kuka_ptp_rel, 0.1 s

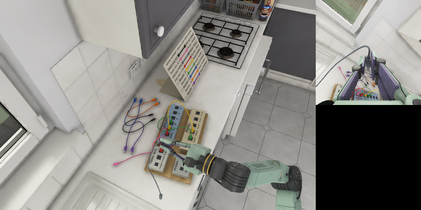R joints 78 111 -42 98 -115 73 4, 767 -214 472, 95 -25 -17, -9 -77 63, 12. Torso joints 610. Base. Camera 626 153 1197, 25 -57 -79, -94 -33 -6

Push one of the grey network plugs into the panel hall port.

GRIP(0.0)
